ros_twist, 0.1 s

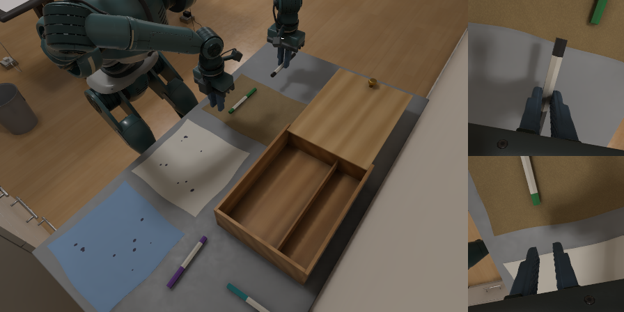R 420 -43 87, 0 1 -100, 100 -4 0, 19. L 474 248 73, 0 1 -100, -100 2 0, 12. Base. Camera 897 -526 739, -40 44 -80, 80 60 -6

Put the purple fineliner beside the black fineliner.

right_twist: {linear: {x: 0.045, y: -0.218, z: 0.027}, angular: {x: 0.02, y: -0.03, z: 0.03}}
right_gripper: {position: 0.019}
left_twist: {linear: {x: -0.057, y: -0.158, z: -0.014}, angular: {x: 0.00, y: 0.00, z: 0.00}}
left_gripper: {position: 0.009}
cmd_vel: {linear: {x: 0.000, y: 0.000}, angular: {z: 0.00}}
